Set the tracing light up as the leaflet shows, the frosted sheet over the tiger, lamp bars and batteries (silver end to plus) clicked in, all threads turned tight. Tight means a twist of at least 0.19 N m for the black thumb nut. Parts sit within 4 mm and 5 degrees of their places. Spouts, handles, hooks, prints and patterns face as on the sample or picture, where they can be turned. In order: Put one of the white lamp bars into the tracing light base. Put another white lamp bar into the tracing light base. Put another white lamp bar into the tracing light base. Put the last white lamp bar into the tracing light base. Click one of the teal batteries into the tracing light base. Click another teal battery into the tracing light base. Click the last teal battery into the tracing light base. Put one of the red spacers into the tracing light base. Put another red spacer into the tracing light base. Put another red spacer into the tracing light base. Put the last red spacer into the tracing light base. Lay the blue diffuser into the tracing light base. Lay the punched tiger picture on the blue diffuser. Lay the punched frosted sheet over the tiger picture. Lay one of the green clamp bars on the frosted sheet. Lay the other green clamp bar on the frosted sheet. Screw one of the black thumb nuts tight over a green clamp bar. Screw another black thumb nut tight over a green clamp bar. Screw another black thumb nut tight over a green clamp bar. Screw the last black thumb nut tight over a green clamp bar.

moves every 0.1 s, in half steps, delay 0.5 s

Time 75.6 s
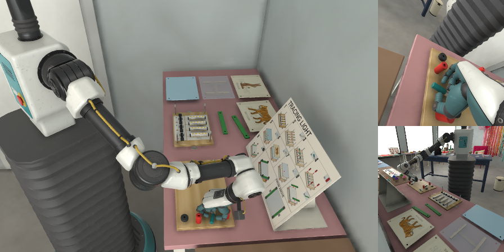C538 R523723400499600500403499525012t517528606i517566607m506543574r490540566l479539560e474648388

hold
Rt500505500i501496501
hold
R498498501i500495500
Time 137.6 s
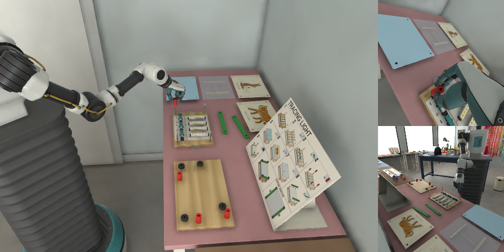C538 R485700553499600506583497556011t515532624i523558626m506557625r490543556l478542551e404665487

hold
R498508501t501513496i498490496
R497520499
R497534499
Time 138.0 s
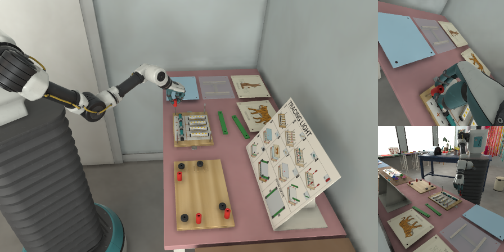C538 R485702553499600506583497556011t515532624i523558626m506557625r490543556l478542551e404665487

R497540499
R497544499
R497540499
R497528499
R497516499
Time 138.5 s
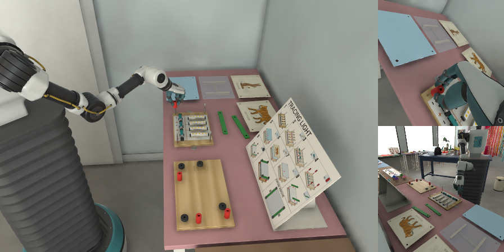C538 R485706553499600506583497556011t514532624i523557625m506557625r490543556l478542551e404666487

R497506499
hold
hold
hold
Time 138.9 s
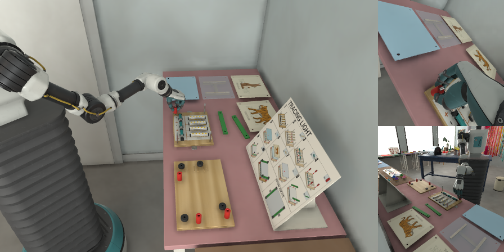C538 R485714553499600506583498556011t514532624i523558625m506557625r490543556l478542551e404666486

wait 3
Rt503513496
hold
hold
R497498499t501507498i499495498m500498499
Rt499500500i500499500m500500501
Rt499498500i500502500m500502500
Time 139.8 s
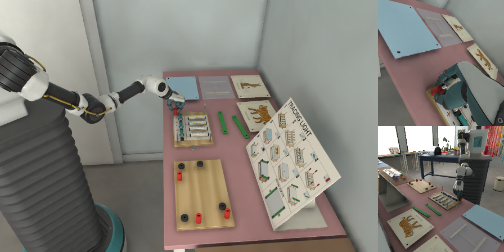C538 R485715553499600506583497556011t514532624i523558625m506557625r490543556l478542551e404666486

R496494500t500496500i500504500m500504500
R496476500t500491500i500511500m500512500r500499502l500499501
R496454500i500512499m500513499r500497503l500500503
R497430499t501496500i500508500m500508500r500498506l500499503
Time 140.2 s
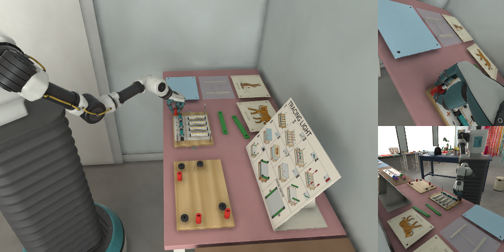C538 R485715553499600506583497556012t515531624i524559626m506558625r490543556l478542551e404666486

R499418492500502500500i500502500r500499504l501498506
R501418467500508500500
R504430436498514501500t500501500r500500502l500500503
R504460405498520501500m501499500r500500502l500500502
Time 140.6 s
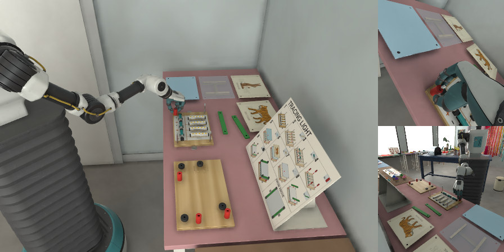C538 R485713553499600506583497556025t514525624i524566626m506565625r490542557l478541552e403666486

R505484392497522499500r500500502
R504506384496524500500r500500502
R505510387496524502500r500500502
R507512387498524501500r500500502
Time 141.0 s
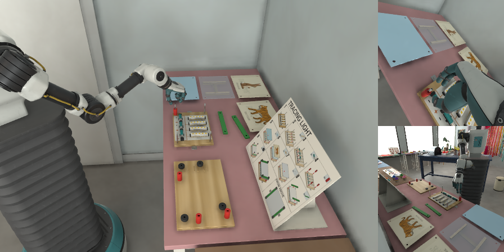C538 R486697547499600506585497552032t515523624i524570626m506571625r490540562l479539558e403668484

R507512387498524501500
R507512385497524499500
R507510385496524500500
R507512385496524502500
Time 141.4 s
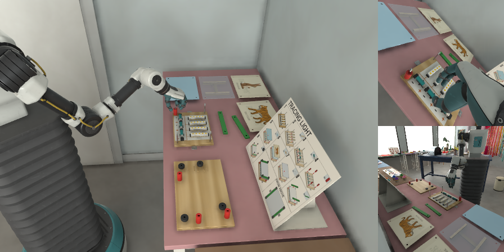C538 R487696527500600505592498540031t515524624i524570626m507570625r490540564l478539559e402673475

R507512385498524501500
R507512385498524501500
R507512385498524501500
R507512385496524502500
